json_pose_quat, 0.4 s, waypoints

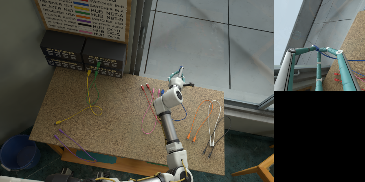R 740 -561 289, 84 -22 -50, -48 13 -87, 12, tips 0 -22 199, 7 2 200, -7 3 200. Base. Camera 17 -293 1419, 45 -3 -89, 11 -99 8
{"arm": {"position": [0.740, -0.561, 0.289], "rotation": [0.307, -0.529, 0.685, -0.395], "gripper": 0.012, "thumb": [0.000, -0.022, 0.199], "index": [0.007, 0.002, 0.200], "middle": [-0.007, 0.003, 0.200]}, "base": [0.000, 0.000, 0.000]}

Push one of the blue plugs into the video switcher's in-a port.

{"arm": {"position": [0.723, -0.562, 0.395], "rotation": [0.309, -0.464, 0.692, -0.459], "gripper": 0.011, "index": [-0.006, 0.001, 0.196], "middle": [0.007, 0.000, 0.195]}}
